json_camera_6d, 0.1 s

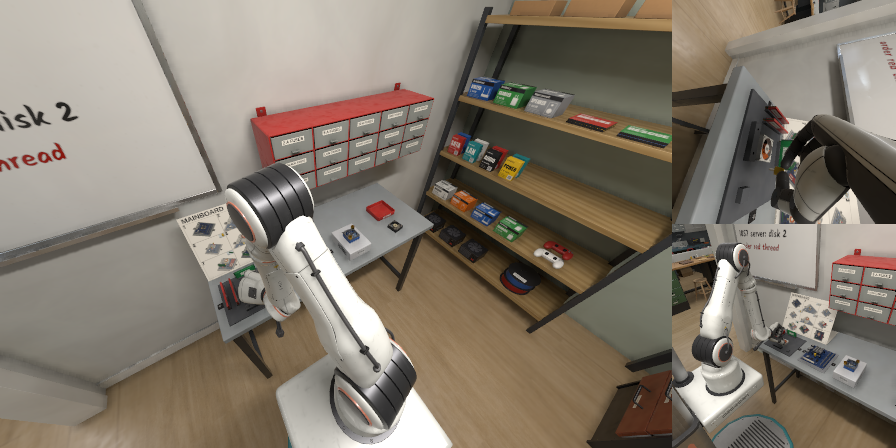R -291 249 901, -1 3 100, -100 -5 -1, 0, tips 25 51 155, 26 79 157, 9 64 89, -14 60 80, -31 60 72. Base. Camera 880, 0 -72 -70
{"arm": {"position": [-0.291, 0.249, 0.901], "rotation": [-0.045, 0.998, -0.033, -0.999, -0.045, -0.012], "gripper": 0.000, "thumb": [0.025, 0.051, 0.155], "index": [0.026, 0.079, 0.157], "middle": [0.009, 0.064, 0.089], "ring": [-0.014, 0.060, 0.080], "little": [-0.031, 0.060, 0.072]}, "base": [0.000, 0.000, 0.000]}

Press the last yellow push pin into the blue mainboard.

{"arm": {"position": [-0.304, 0.270, 0.901], "rotation": [0.005, 0.999, 0.048, -1.000, 0.006, -0.019], "gripper": 0.000, "thumb": [0.025, 0.057, 0.153], "index": [0.027, 0.074, 0.155], "middle": [0.009, 0.064, 0.089], "ring": [-0.014, 0.060, 0.080], "little": [-0.031, 0.060, 0.072]}, "base": [0.000, 0.000, 0.000]}
